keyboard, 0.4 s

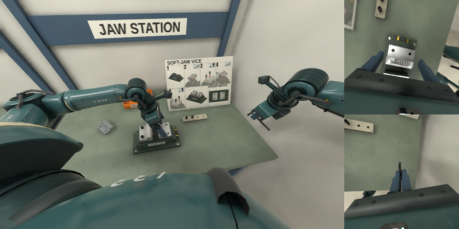R 346 346 325, 10 93 36, 86 -26 44, 5. L -43 407 325, 34 94 6, 18 0 -98, 94. Base. Head 20 46. Camera 521, 0 72 69, 100 0 0

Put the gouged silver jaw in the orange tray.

R> x5 L> f23 w1
